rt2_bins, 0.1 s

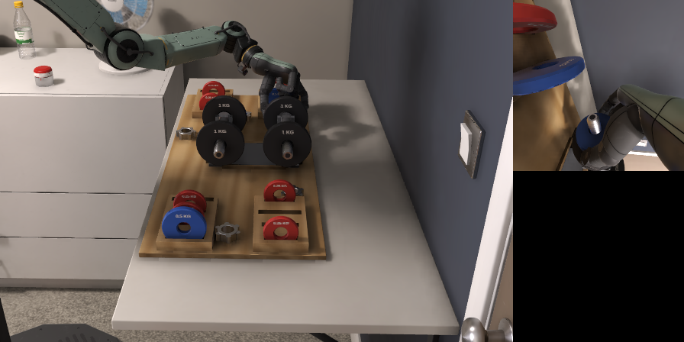R 716 -139 92, -29 -66 -69, 83 -53 15, 54, tips 20 5 149, 20 104 150, 8 54 76, -14 52 67. Base. Camera -144 -1385 738, 46 75 -48, 85 -52 1

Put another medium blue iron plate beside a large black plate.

0 128 128 128 128 128 128 168 128 128 128 128 128 128 128 128 128 128 128 128 128 128 128
